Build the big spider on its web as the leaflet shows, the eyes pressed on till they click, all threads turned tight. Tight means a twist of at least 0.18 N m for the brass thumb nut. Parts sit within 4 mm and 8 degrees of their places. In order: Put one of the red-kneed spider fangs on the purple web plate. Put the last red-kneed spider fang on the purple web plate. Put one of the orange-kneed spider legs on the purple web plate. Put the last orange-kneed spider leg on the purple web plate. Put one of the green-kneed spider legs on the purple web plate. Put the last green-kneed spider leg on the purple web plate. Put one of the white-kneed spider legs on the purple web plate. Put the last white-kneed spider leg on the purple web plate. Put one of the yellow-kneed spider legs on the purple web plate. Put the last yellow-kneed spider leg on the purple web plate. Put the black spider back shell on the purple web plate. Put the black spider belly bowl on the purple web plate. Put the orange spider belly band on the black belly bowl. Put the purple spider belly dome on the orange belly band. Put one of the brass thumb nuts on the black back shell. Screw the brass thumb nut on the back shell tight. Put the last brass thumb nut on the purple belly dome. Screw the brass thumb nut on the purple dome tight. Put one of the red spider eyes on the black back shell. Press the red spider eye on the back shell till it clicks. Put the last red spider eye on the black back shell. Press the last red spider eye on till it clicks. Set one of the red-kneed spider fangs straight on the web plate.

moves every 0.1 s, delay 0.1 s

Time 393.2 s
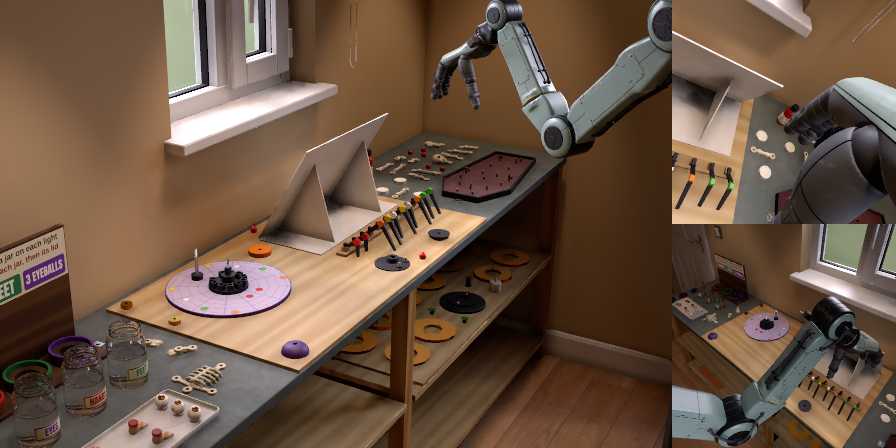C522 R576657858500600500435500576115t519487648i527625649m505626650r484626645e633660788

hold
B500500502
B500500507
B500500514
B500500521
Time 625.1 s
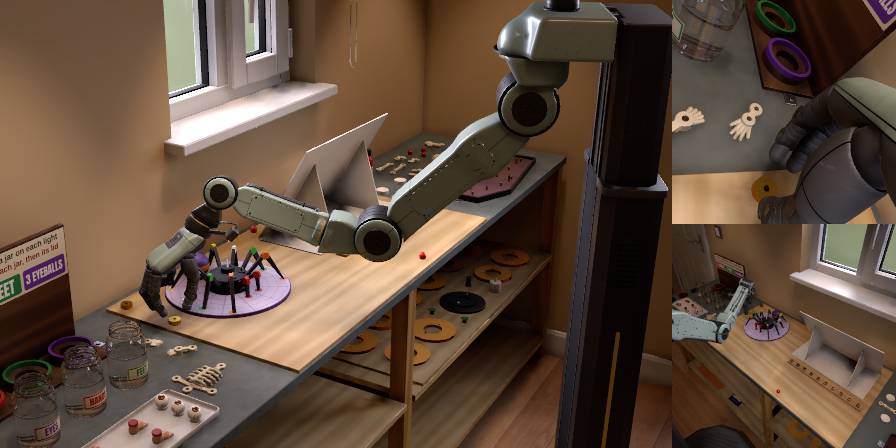C522 R410732710500600499408500460035t520529649i531583650m508583650r487548580e519693716

R500513501
R500515501
R500512500t500502500i500498500m500499500
R501509500t500505500i500495500m500495500
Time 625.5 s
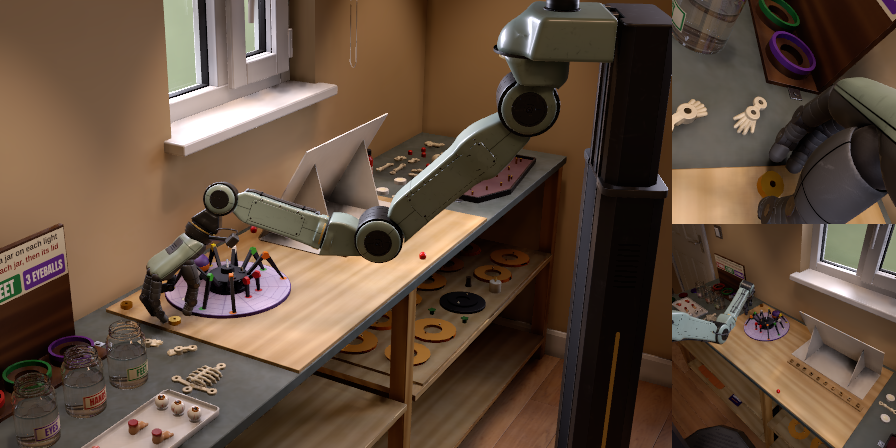C522 R410737710500600499408500460035t520529649i531583650m508583650r487548580e519694716

R501505500t500505500i500495500
R500502500t500505500i500494500m500495500
Rt500504500i500494500m500495500
Rt500505500i500494500m500495500
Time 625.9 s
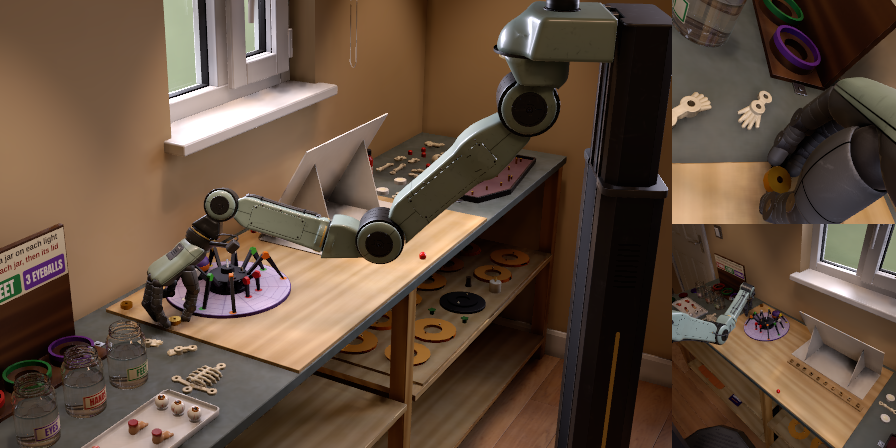C522 R410738710500600499408500460024t520534649i531576650m508578650r487548580e520694716

Rt500505500i500494500m500495500
Rt500503499i499498499m500499499
Rt501509497i499497498m500497498r500500498
R500500500t501515495i498494497m499495497r500500496
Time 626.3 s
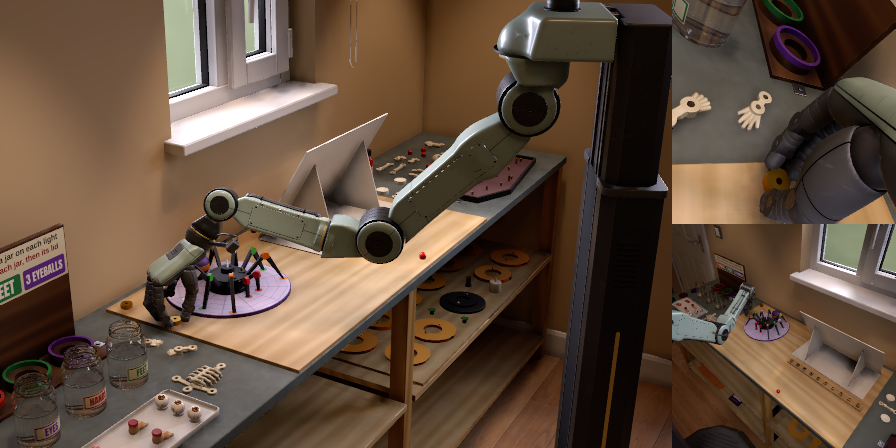C522 R410738710500600500408500460020t520535649i531573650m508575650r487548580e520694716

R500494500t501517495i499493498m499494498
R499485500500499500500t501515496r500500496
R497474499500496500500i499492498m500493498r500500497
R495467500499491500500m500493497r500500497
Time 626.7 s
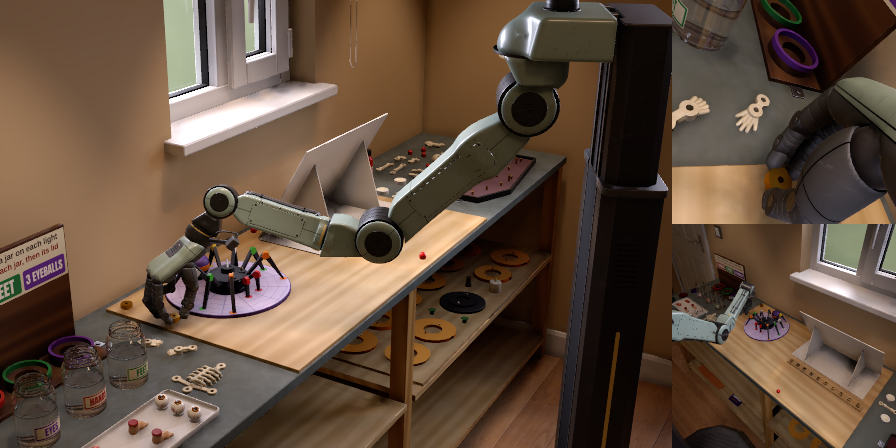C522 R410734710501600500409500459017t519538648i531573650m508575650r487549575e518692716

R495466503498481500500r500501497
R497470509498472499500
R503473518498468499500t502514496r500501497
R512476527499467499500
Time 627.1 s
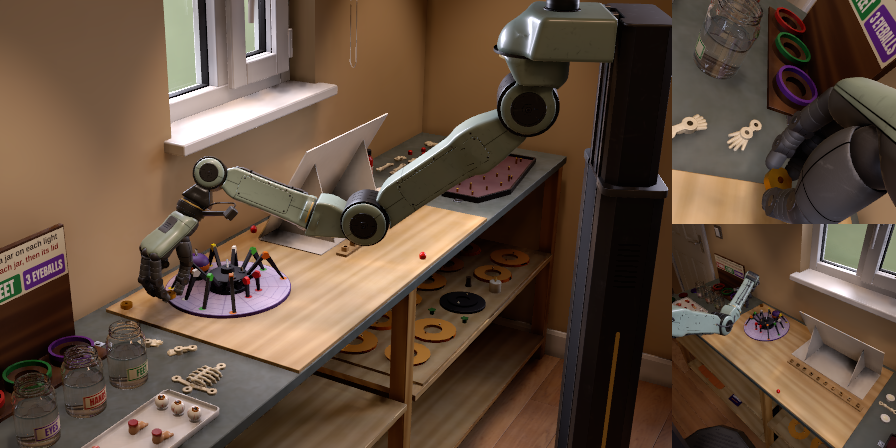C522 R408720712501600498427499432017t519537648i531572650m508575649r487550571e508679723

R522481538499467500500r500501497
R529485546499468500500
R534491552500470500500
R536497554501473500500r500501499
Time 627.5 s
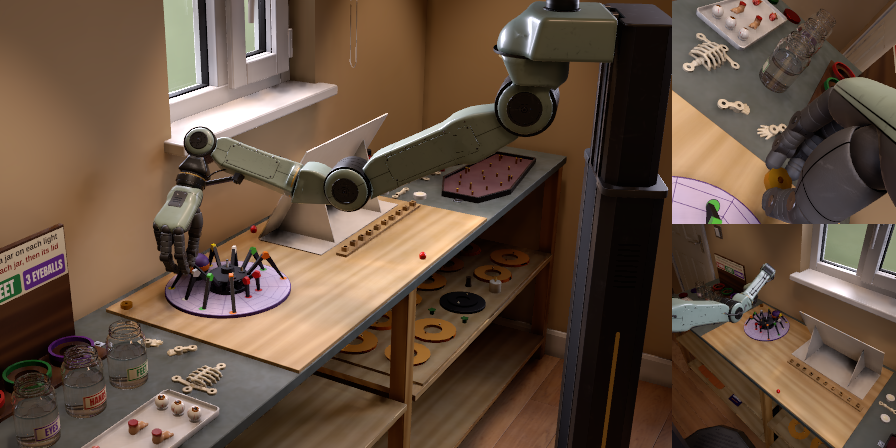C522 R419713729501600498467499406017t519537648i531572650m508575649r487551568e504667736

R534504549501477500500
R529507542501480500500
R521510530501486499500
R513510518501492499500
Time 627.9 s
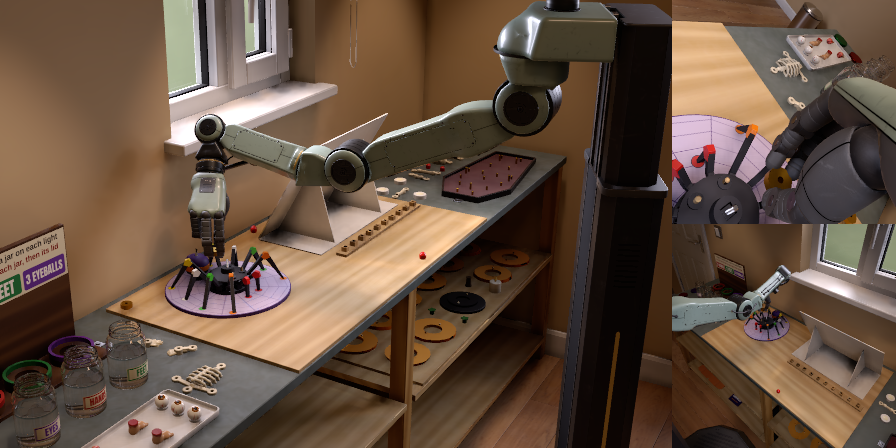C522 R433715750500600500501500400017t519537648i531572650m508575649r487551567e505663745

R506507508
hold
hold
hold
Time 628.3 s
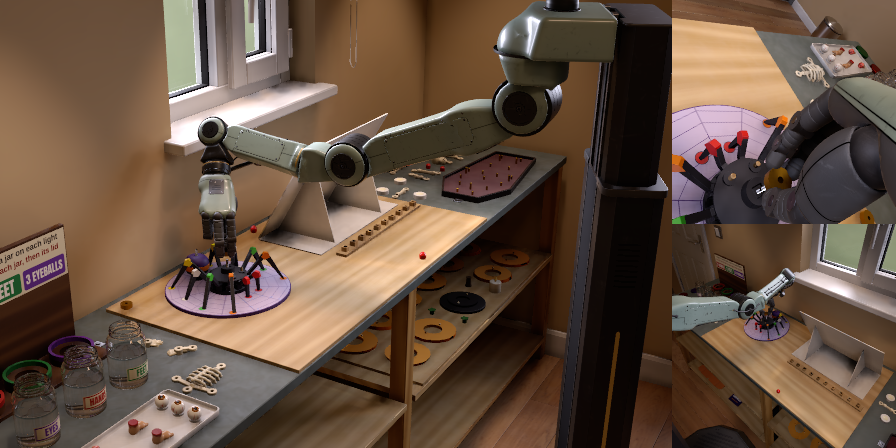C522 R434717752500600500504500400017t519537648i531572650m508575649r487551567e505662746

R501503500499500500500
R501506501
R501506501499500500500
R500504500
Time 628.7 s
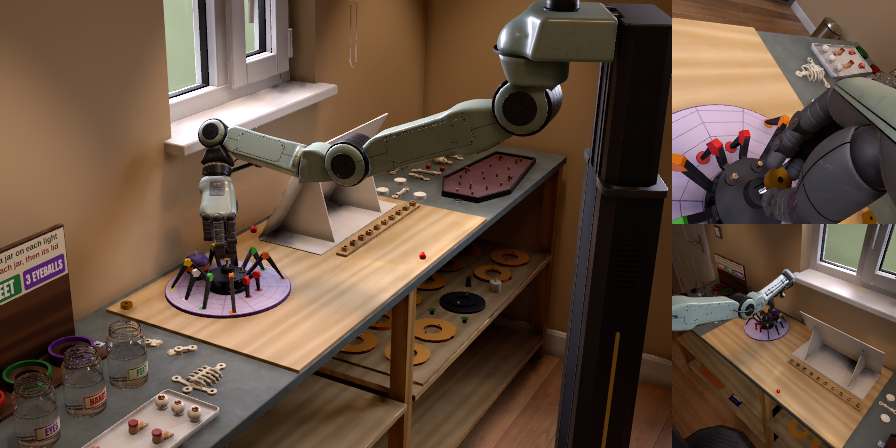C522 R435719753500600499504499400017t519537648i531572650m508575649r487551567e505662747

hold
R499501499
R500501499
hold
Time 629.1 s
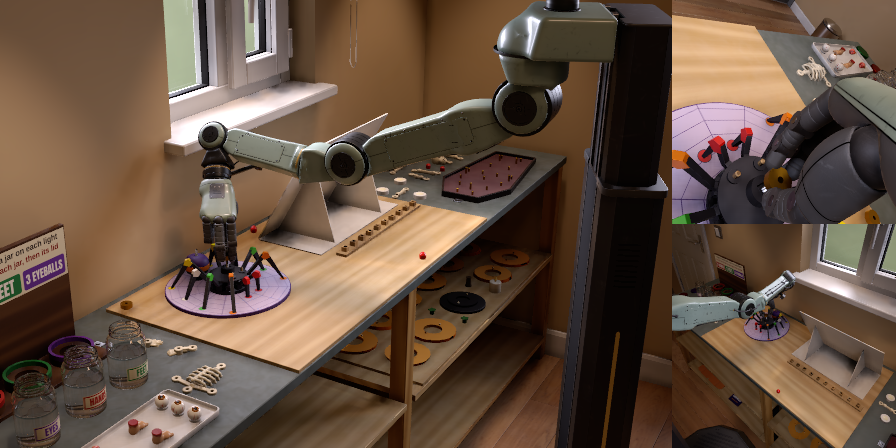C522 R435720752500600499504499400017t519537648i531572650m508575649r487551567e505662746

R502500500
R502500501
R500500502
R499500502
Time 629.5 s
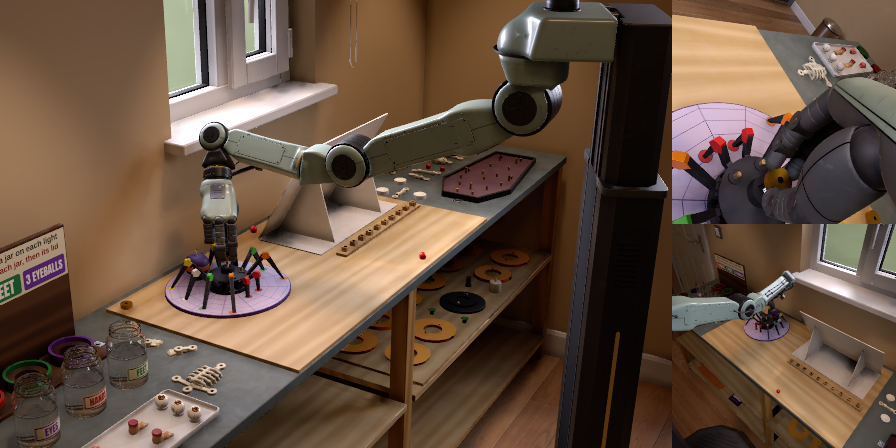C522 R435720753500600499504499400017t519537648i531572650m508575649r487551567e506662747

R499500500
R499500499t503514496
R500501499
R500502500
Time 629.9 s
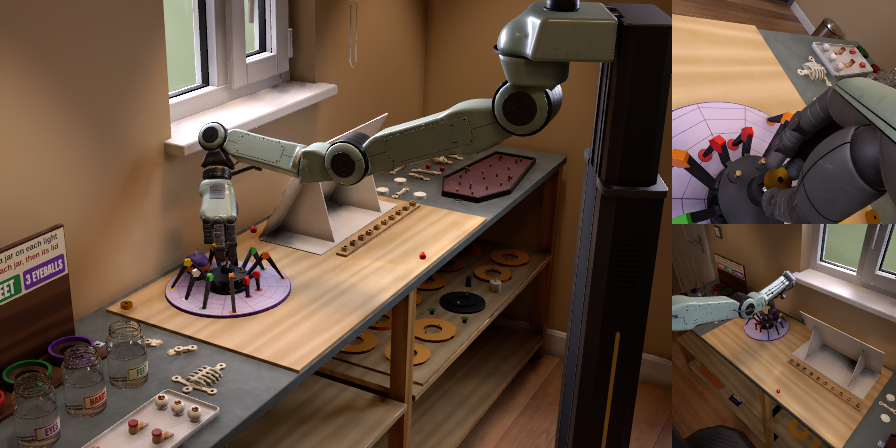C522 R435720753500600499504499400017t520537648i531572650m508575649r487551567e505662747

hold
hold
hold
R501503500
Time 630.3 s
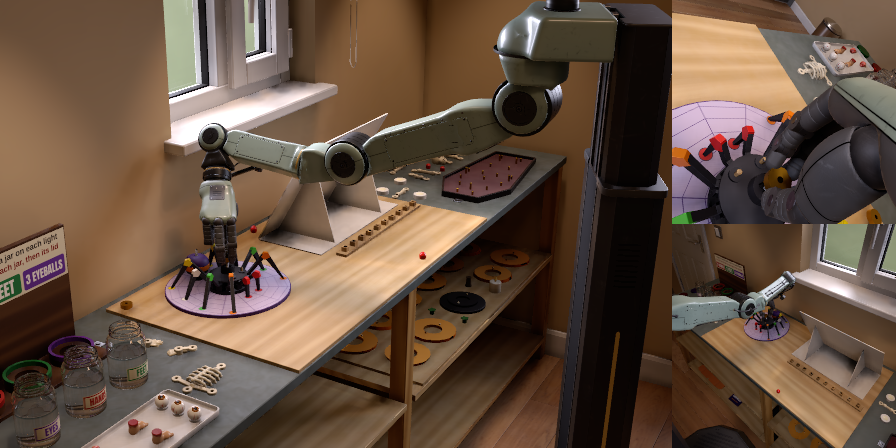C522 R435720753500600499504499400017t520537648i531573650m508575649r487551567e505662747

R501506500t502513497
R500506500t502512497m500494498
R500503500
R500501500i498493498
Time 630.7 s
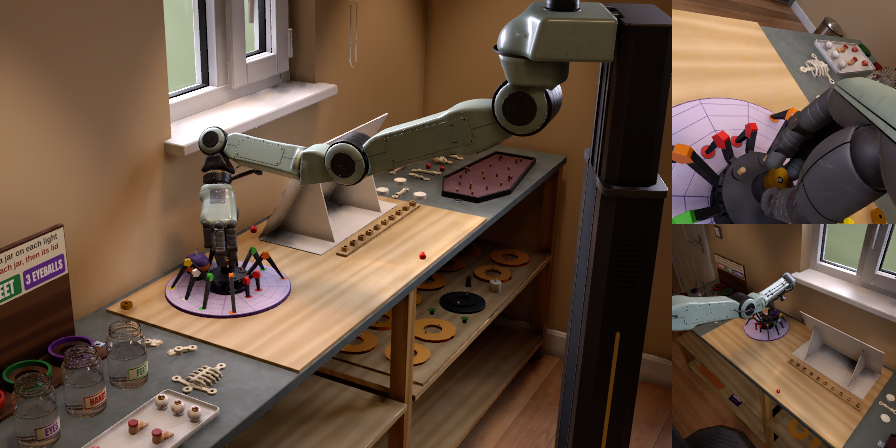C522 R435723753500600499504499400017t520537649i531572650m508575649r487551567e505662747

R500501500
hold
R500500500500501500500
R500500500500508500500
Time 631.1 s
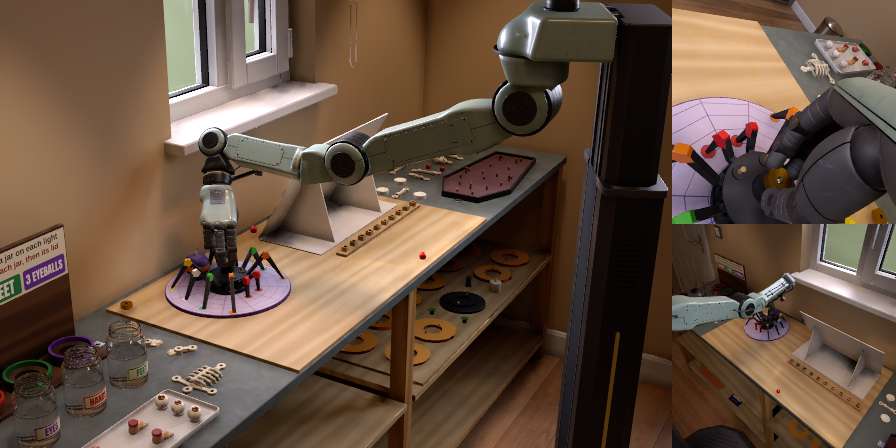C522 R435723753500600499504499400017t520537649i531573650m508575650r487551567e505662747

R500500500501515500500
R500500500501518500500
R500500500501519500500
R500500500501524500500
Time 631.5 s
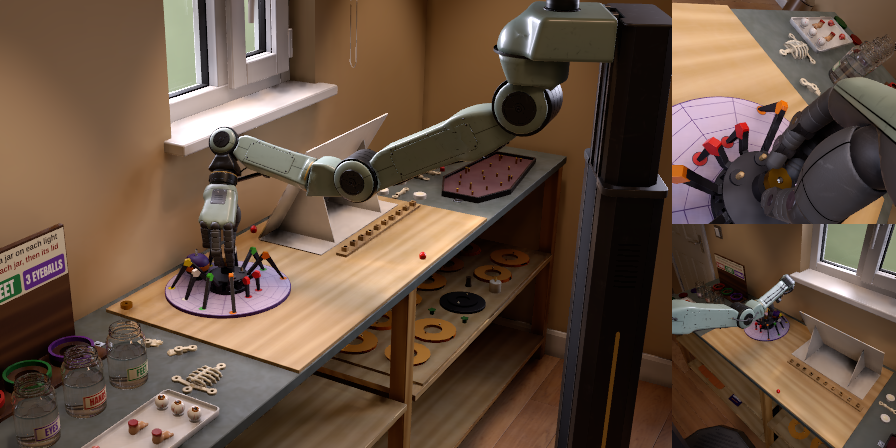C522 R435723752501600500478500402017t520537649i531573650m508575650r487551567e512674745

R500501500500530501500
R501501500500534501500
R501500500500536500500
R500501500500537500500
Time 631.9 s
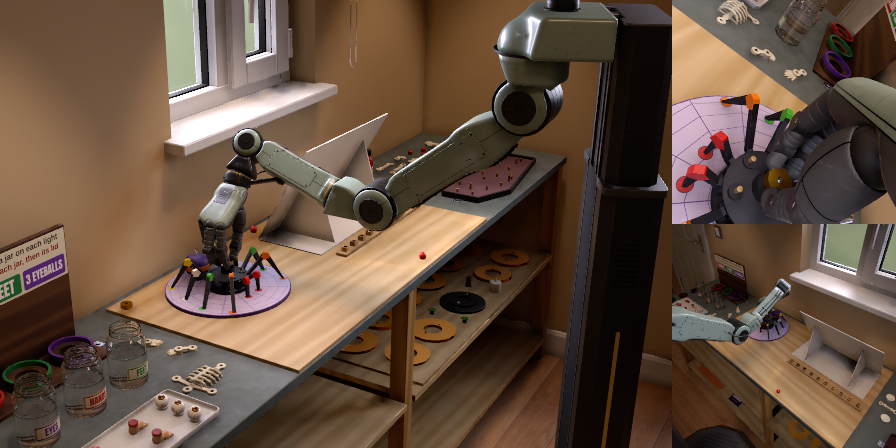C522 R435723752500600500434500425017t520537649i531573650m508575650r487551567e524690741

R500501500500537500500
R500501500500537500500
R500501499501537500500
R500501499501537500500t501511497
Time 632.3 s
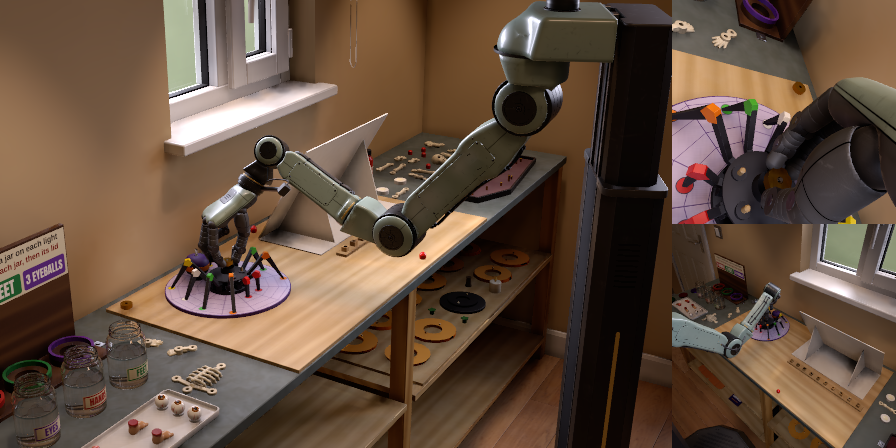C522 R435723752500600500404500473017t520537649i531573650m508575649r487551567e533701732

R500501500500537500500
R500501500500537500500
R500501499501537500500
R500500499501537499500
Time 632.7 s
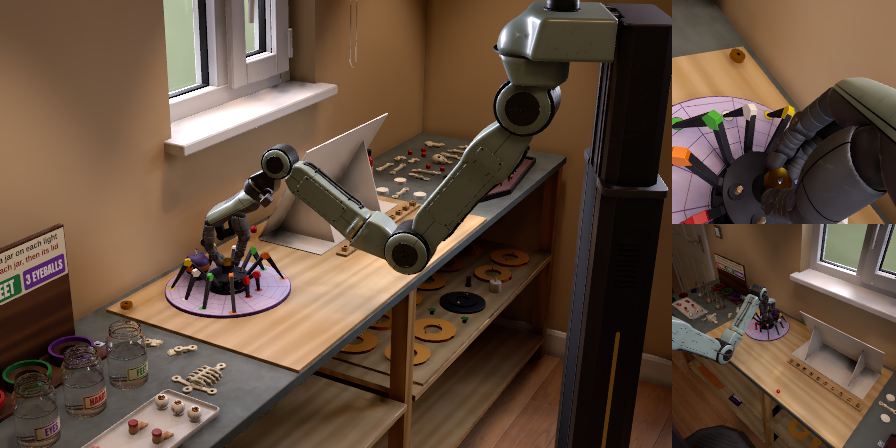C522 R435723752500600499406500535017t519537649i531572650m508575649r487551567e537706724

R500500499500537499500
R500501499500537500500
R500500499501537500500
R500500499501537499500
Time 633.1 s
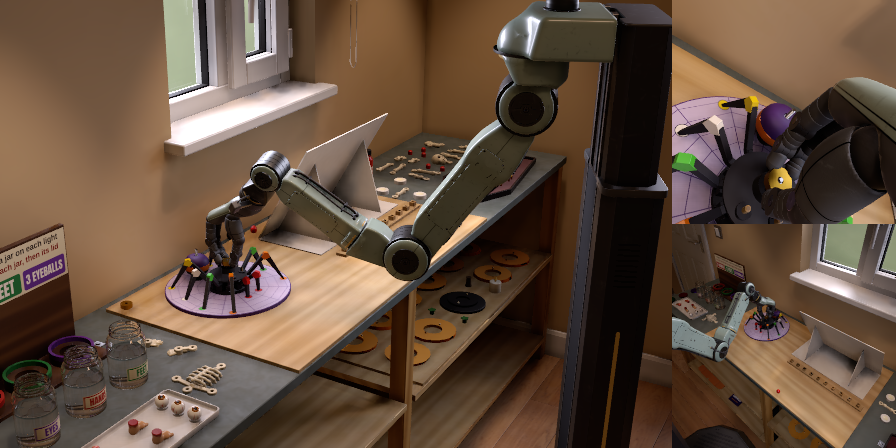C522 R435723752499600499435500576017t519537649i531572650m508575650r487551567e534705717

R499500499500537499500
R500500499500537499500
R500500499500537499500
R500500500500537499500
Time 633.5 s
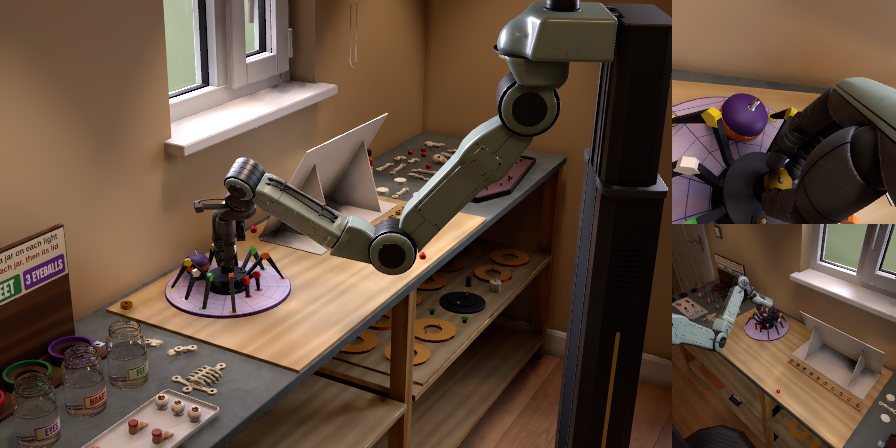C522 R435723752499600500486500599017t519537649i531572650m508575650r487551567e523697714

R500500499500536499500t502510497i499494498m500495498
R500501499500514499500t501505499i500498499m500498499
R501502499500484499500t500499500i499500500m499500500
R501502499499467499500i500501500m500501500
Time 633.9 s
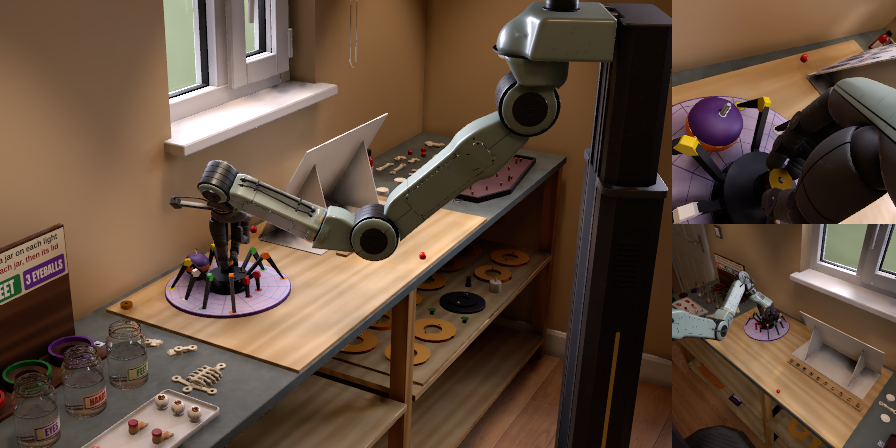C522 R435723752500600500505500600019t520536649i531573650m508575649r487551567e519694713

R501502500499462500500
R501503500500461500500t499499500i500500499m501501500
R500502500500462500500t499498500i500501500m500502500
R500500500499462500500t499496500i499502500m500503500
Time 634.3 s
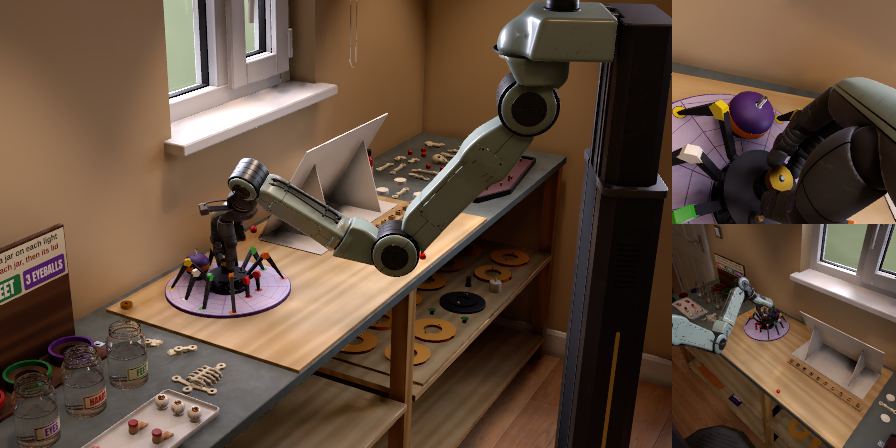C522 R435724752501600500444501583023t519534649i531576650m508577650r487551567e530703716

R501500500499461501500t500497500
R501500501500462501500t500499500i500502500r500500501
R501500501500462501500i500503500r500498506
R500499501499462501500r500499506
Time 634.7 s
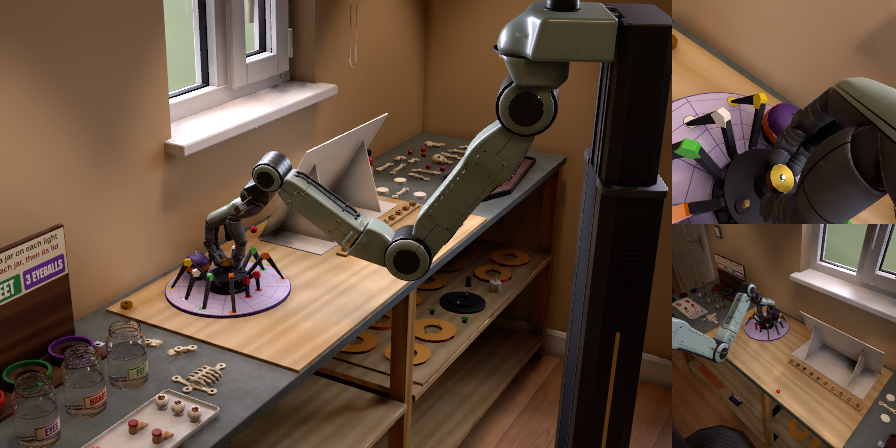C522 R435724752501600500411501546027t519532649i530578650m508579650r487551569e537706721

R500499501499462501500i500501500r500499506
R500499501499461501500r500499506
R500500501499461500500r500499505
R499499501500462500500r500499504
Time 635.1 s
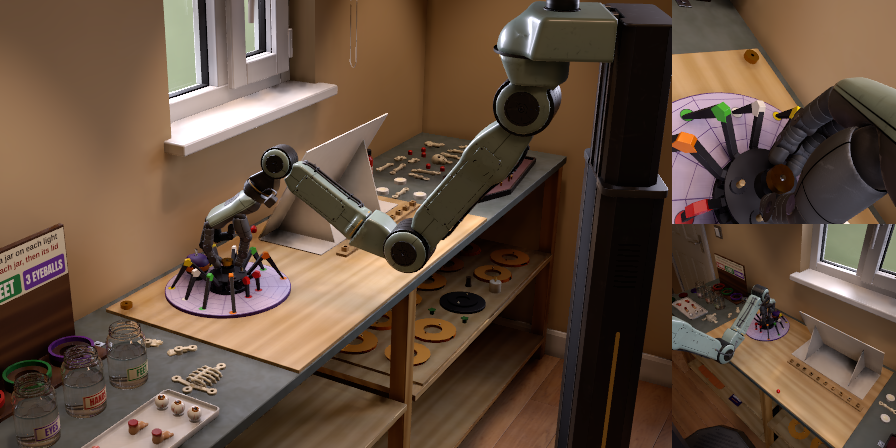C522 R435724752501600500401501484028t519532649i530579650m508579650r487549578e535703729

R499499500499462501500
R500499500499462501500
R500498501499462501500
R500498501499462500500
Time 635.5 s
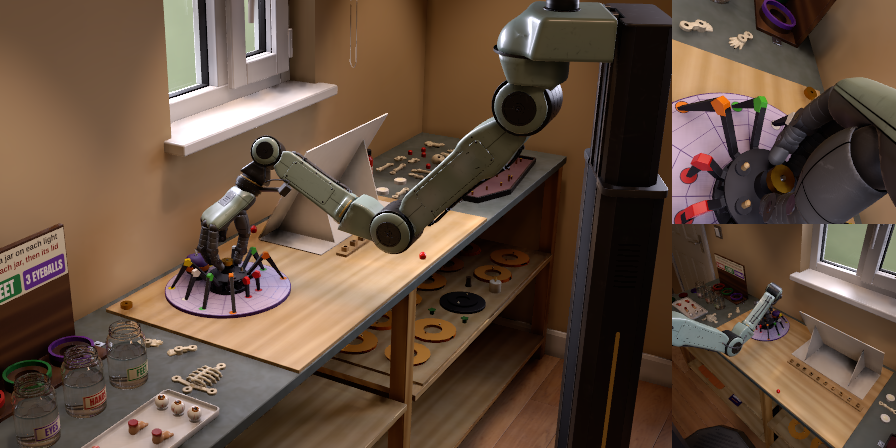C522 R435724752501600500421501438028t519532649i530579650m508579650r487549579e527695738

R499499501499462500500
R499499501499465500500
R500499500500468500500
R500499500500470500500t501503500i500496500m500498500
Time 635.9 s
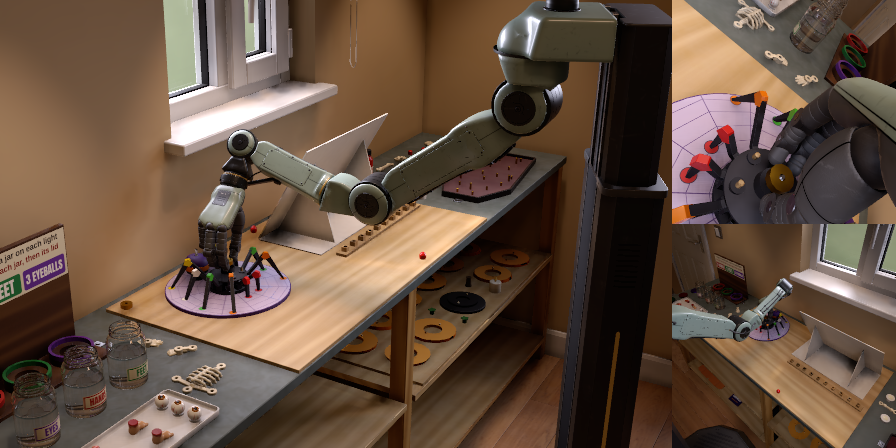C522 R435724753500600500464500407028t519532649i530579650m508579650r487549579e516680744

R500499500500475500500t501505500i500494500m500495500
R499499500500479500500t500505500i500494500
R499499500500480500500t500504500i500493499m500495500
R500499500500486500500t500501500i500497499m500499500
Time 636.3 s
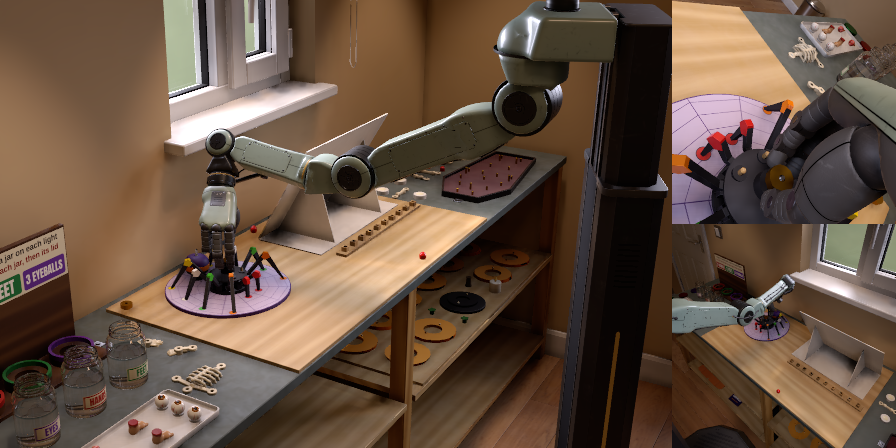C522 R434724752500600500502500400019t520536649i531574651m508575650r487549579e507665746

R500500500500494500500t500506498i500496498m500498498r500500499
Rt501511497i499495498m500496498r500500496
Rt501513496i499494498m500495498
R500499500i499493498r500500496
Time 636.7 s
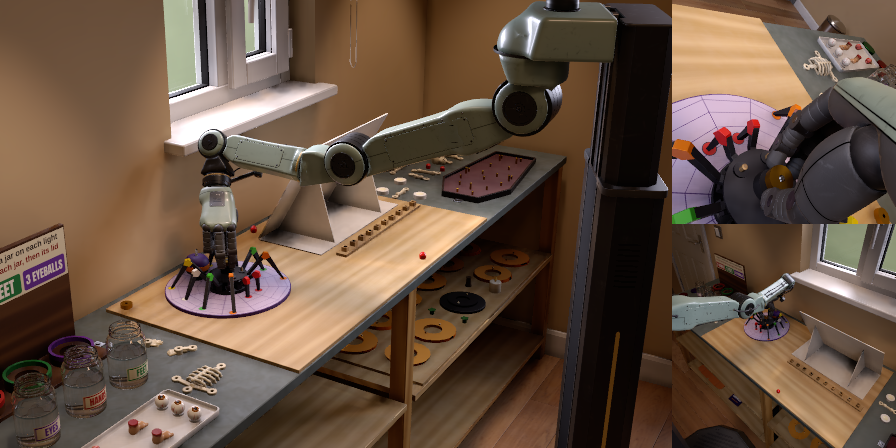C522 R434724753500600500505500400018t520538648i531574650m508575649r487549576e505662746

Rr500500497
Rm499495498r500500497
R501498500r500501497
hold
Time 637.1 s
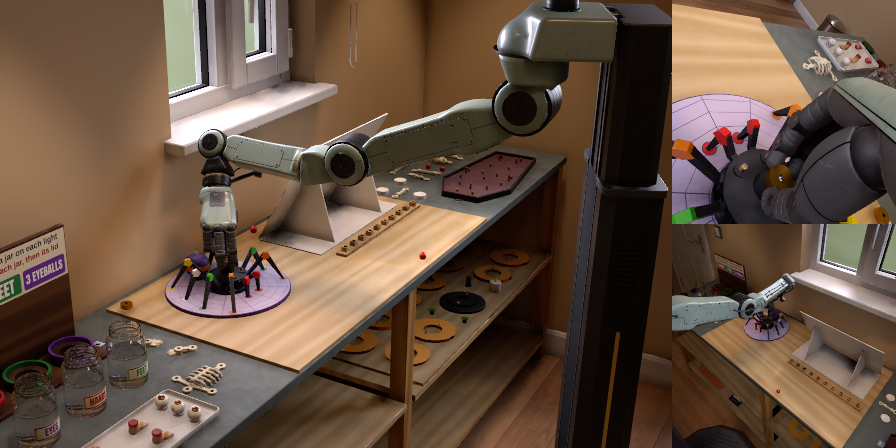C522 R435724753500600500505500400017t520538648i531573650m507575649r487549572e505662746

Rr500501497
hold
Rr500501497
R500498500500503500500
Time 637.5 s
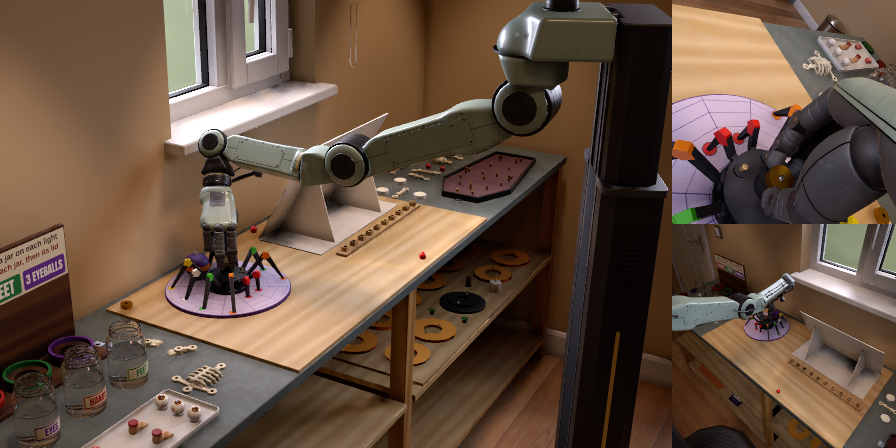C522 R435724753500600500505500400017t520538648i531573650m507574649r487550569e505663746

R500498500500511500500
R500498500500518500500r500501499
R500498500500522500500t501508498i498495499m501497499
R500498500500525500500t501507498
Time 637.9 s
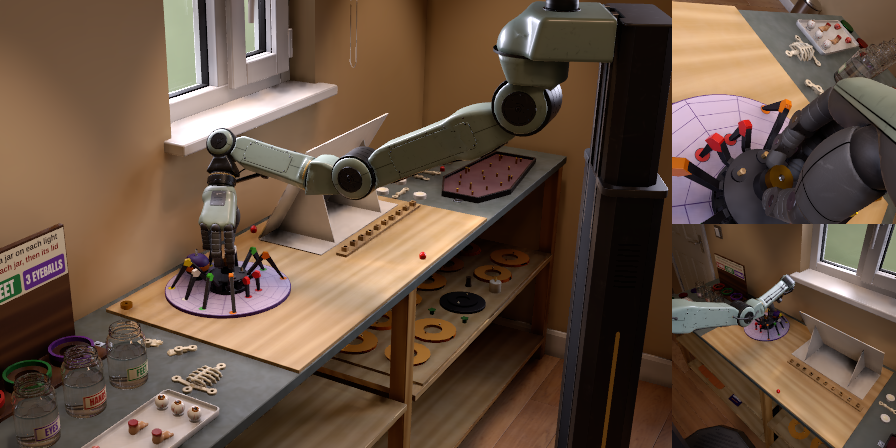C522 R435724753501600500476500403017t519538648i531574650m508574649r487551567e511673745

R501498500501528501500t501508498
R501499500501532501500t501510498i499493498m500496499
R500499500500535500500t502511497m500495498
R500499500500536500500t502512497i499492498
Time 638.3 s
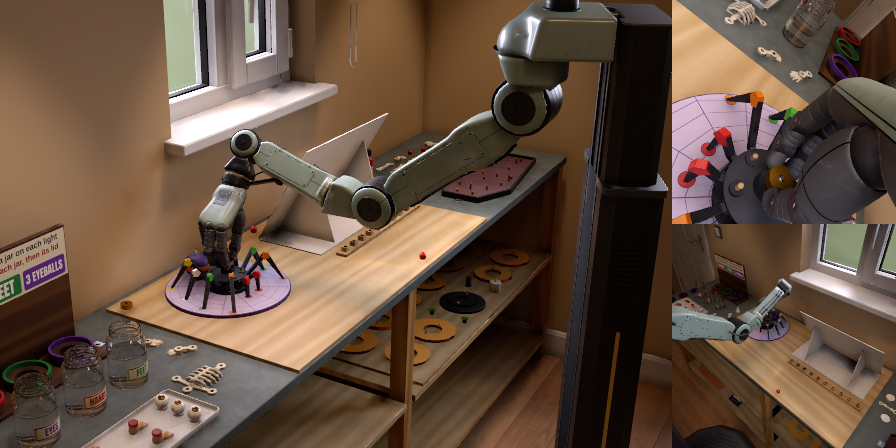C522 R435724753501600500438501422017t519538648i531573650m508574650r487551567e523689741

R500499500500537500500
R501499499500537501500
R501499499500537501500
R500499499500537500500
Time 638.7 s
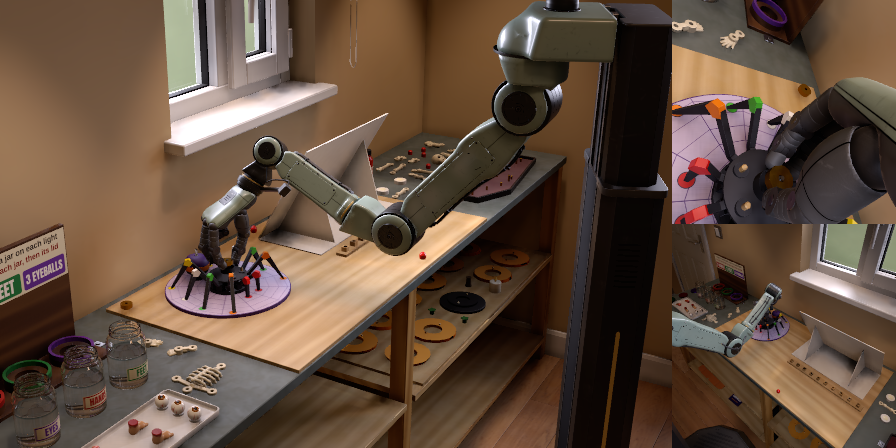C522 R435724752500600499403500475017t519538648i531573650m508574649r487551567e533701733

R500499499501537500500
R500499499501538500500
R500499499500537500500
R500499500500537499500
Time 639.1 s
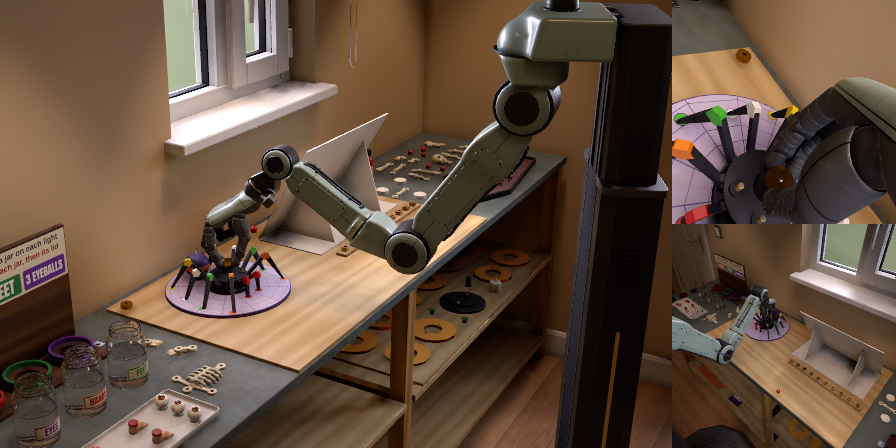C522 R435724752500600499403500524017t518538648i531573650m508574649r487551567e538706725

R500499500501537499500t504512496
R500499499501537500500
R500499499501537500500
R500499499501537499500
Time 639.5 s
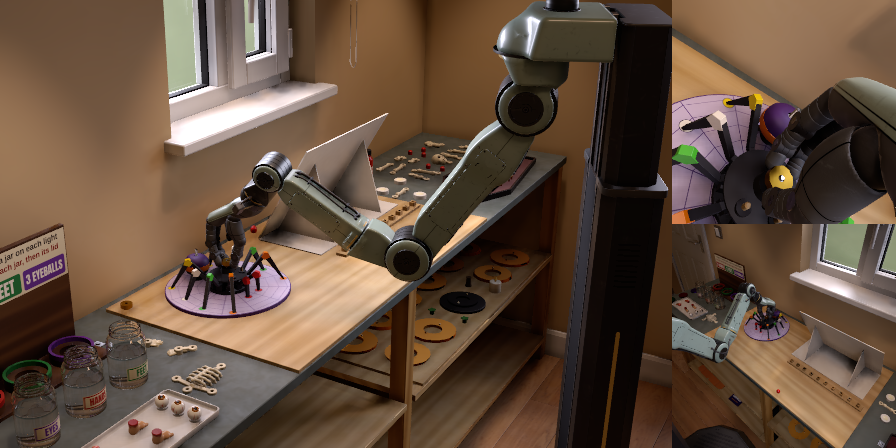C522 R435724752499600499436500577017t520538648i531573651m508574649r487551567e535705718

R500499499500537499500
R499499499500538499500
R499498499500537499500
R499498499500537499500
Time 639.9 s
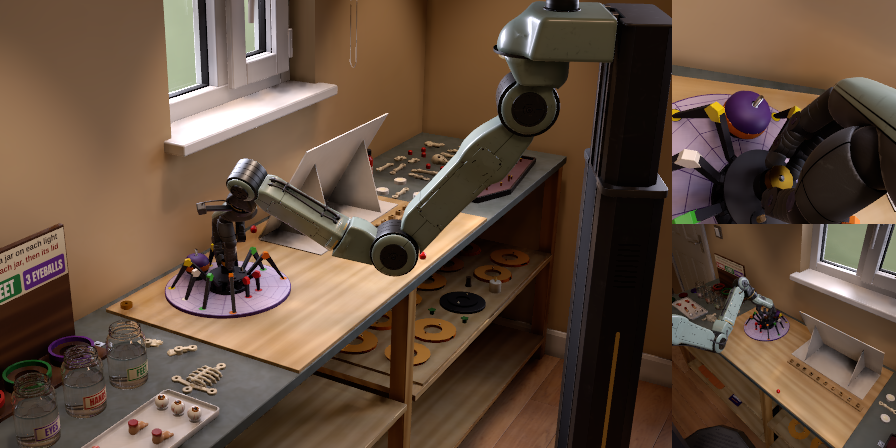C522 R435724752499600499481500598017t520538648i531573651m508574649r487551567e525698714

R499498499500537499500
R500498499500523499500t502507498i499496498m500498499
R500498500500493499500t500501500i500499500m500499500
R500499500500471500500t500499500i500501500m500501500
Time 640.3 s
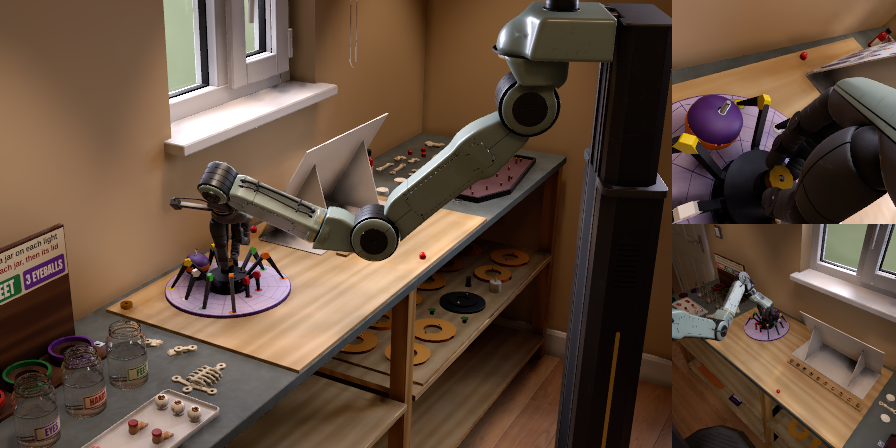C522 R435724752500600500508500600018t519537648i532573650m508575650r487551567e518693713

R501499500499463500500t500499500
R501499500499462500500t500499500i500501500
R500500500500463500500t500499500i500501500m500501500
R500501500500463500500t500497500i500503500m500503500
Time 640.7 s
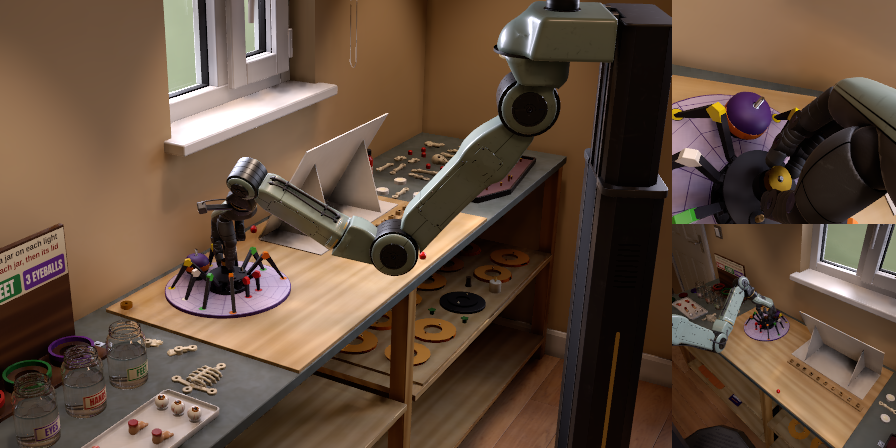C522 R435723752500600500453500588022t520535648i532576651m508576650r487551567e530702715

R501501500500463500500t500497500i500503500
R501501501499463500500r500500501
R501501501499463500500t500499500i499503499r500498506
R500501501499463500500t500501500i499502499r500497508
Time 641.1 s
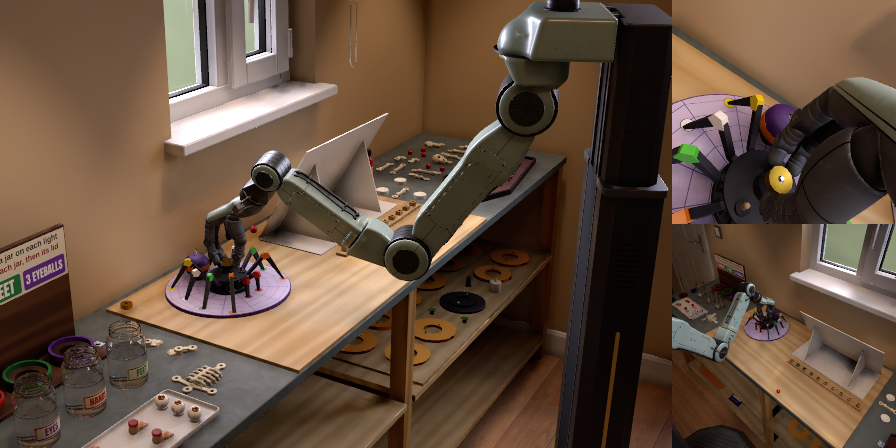C522 R435723752501600501410500543028t519532648i531579650m508579650r487550571e536706721

R501502501499463500500r500497508
R501501501499463500500r500499506
R500501501499463500500r500500504
R500501501499463500500i500499500
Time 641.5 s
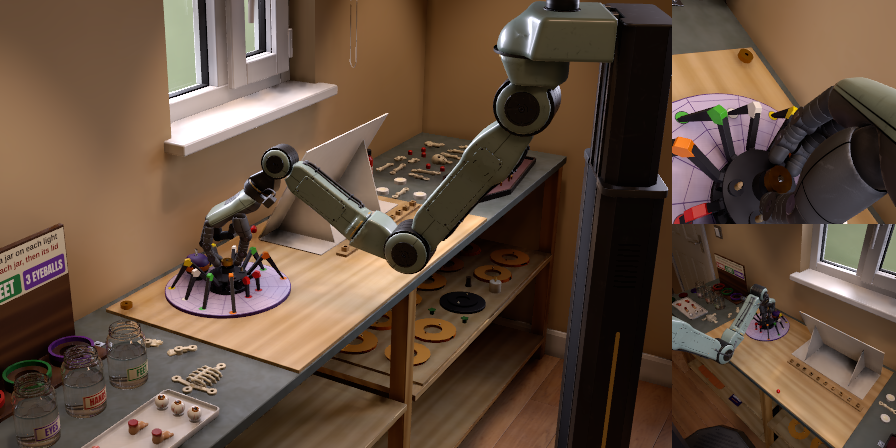C522 R435723752500600501400500494027t520533648i531580650m508579650r487548578e536704729

R500501500499463499500t500499500
R500500500499463499500r500500501
R500500501498462499500
R500500501499462499500
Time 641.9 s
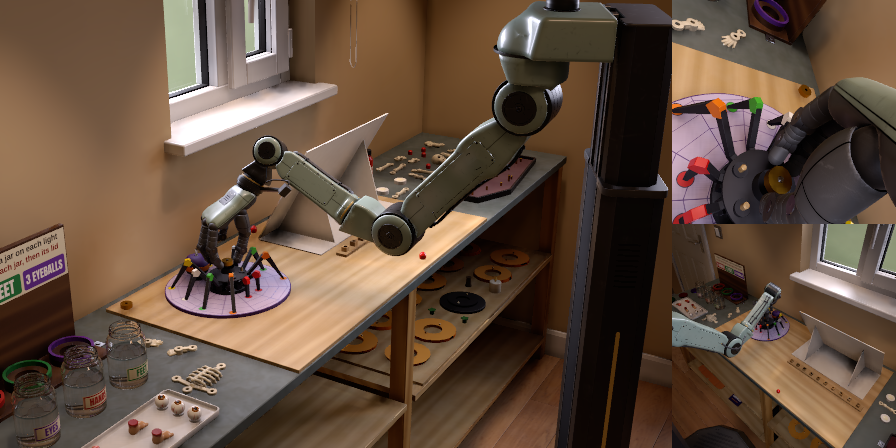C522 R435724753500600501419500441028t519532648i531579650m508579650r487548580e528695737

R500500500499463499500
R500500500499465499500
R500499500499467500500
R500499500500469500500t500501500i500499500m500498500
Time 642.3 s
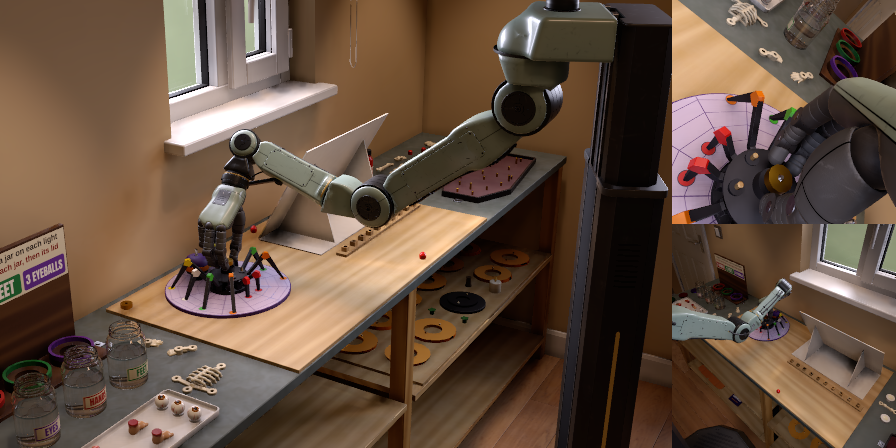C522 R435724753500600500461500408028t519532648i531579650m508579650r487548580e517681744

R500499500500473500500t500504500i500495500m500495500
R500499500500477499500
R500499500500479500500t500504500i500495500m500495500
R500499500500484500500t500504500i499500500m500499500
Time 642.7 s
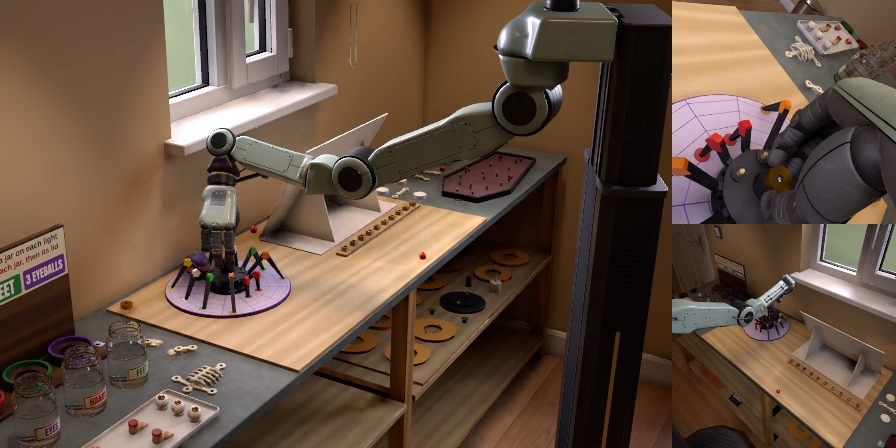C522 R435724753500600500498500400020t520536649i531576650m508574650r487548580e507666746

R500500500500492500500t500499500i500499500
Rt500504499i499497499m500498499r500500499
Rt500508497i499493498m500495498r500500496
Rt501512497i499493498m499494498
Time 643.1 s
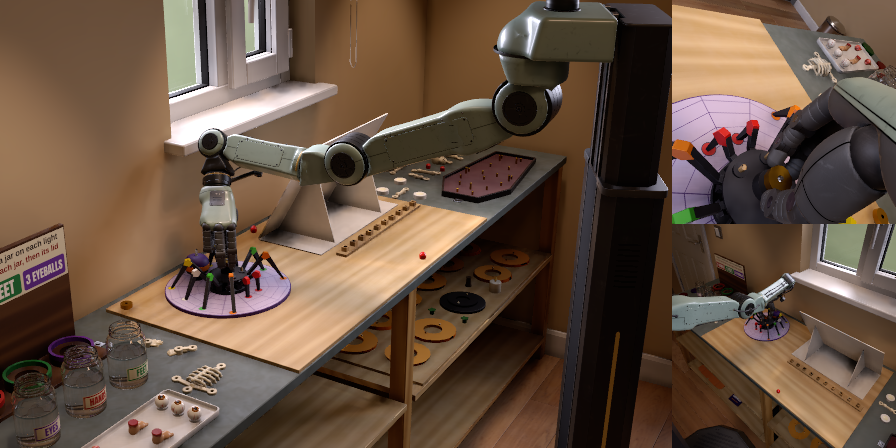C522 R434724753500600500505500400019t520537648i531575650m508574650r487548578e505662746

Rr500500496
Ri499493498m500494498r500500497
Rt500507499i499495499m500496499r500500497
Rr500500497
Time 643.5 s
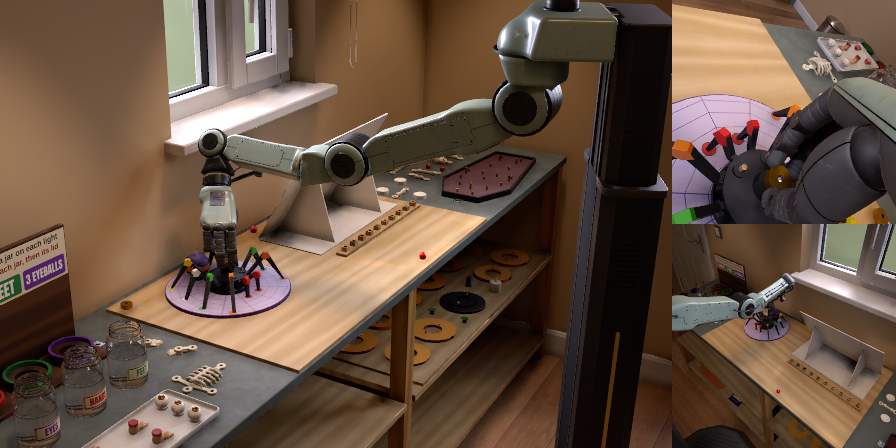C522 R434724753500600500505500400017t520537648i531574650m508573650r487548574e505662746

R501500501t500507498r500501497
Rr500501497
hold
R500500501501501500500t501510497i499494498m500495497r500501497
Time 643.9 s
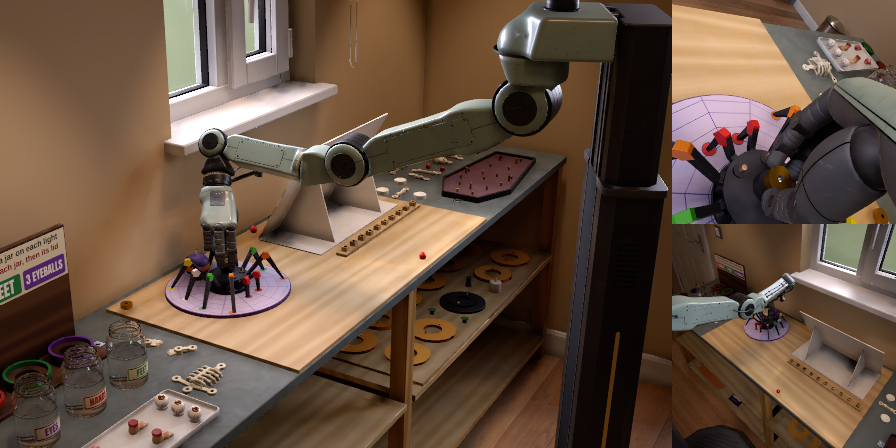C522 R435724753500600500505500400018t519537648i531575650m508573650r487549570e505662746

R500500501501509500500t501511497i499493498m500494497
R500500500500517500500r500501498
R501500501500521500500r500502499
R501500501500524500500
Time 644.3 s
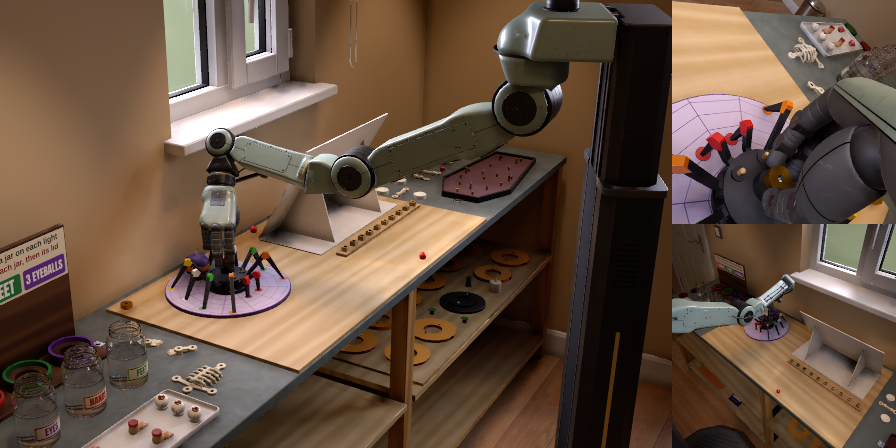C522 R435724753500600500479500402017t519538648i531574650m508573650r487551567e511673745

R500500501500528500500
R500501501500531500500
R501501501500534500500
R501501500500537500500
